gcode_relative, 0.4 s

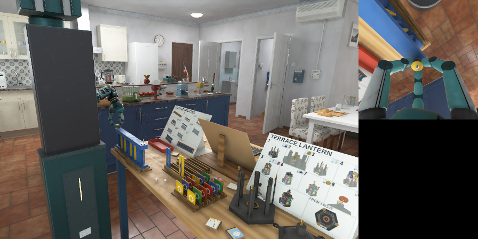R 329 -392 175, -1 0 -100, 96 29 -1, 20, tips 0 -21 151, 15 9 150, -14 8 152. Base. Camera -1031 191 589, 74 -62 -25, -64 -77 2

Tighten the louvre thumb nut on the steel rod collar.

G91 G1 X0.5 Y0.6 Z0.3 A-0.2 B-0.2 C-0.4 S4.5
